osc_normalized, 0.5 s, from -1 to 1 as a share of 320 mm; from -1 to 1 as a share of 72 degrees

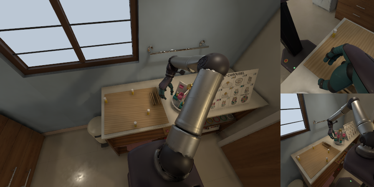R 458 -155 198, -37 -27 -89, -28 95 -17, 43, tips 15 18 124, 24 76 126, 6 76 125, -10 40 66, -21 39 60. Base. Head -11 52. Camera 16 138 852, 60 -12 -79, -20 -98 0

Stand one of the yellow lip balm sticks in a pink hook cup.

[-0.029, 0.311, -0.210, 0.050, 0.040, -0.256, 0.38, 0.000, 0.004, 0.000, 0.000, -0.001, 0.000, 0.000, 0.000, 0.000, 0.000, 0.003, -0.002, 0.000, 0.000, 0.000, 0.000, 0.000, 0.000, 0.000, 0.000]
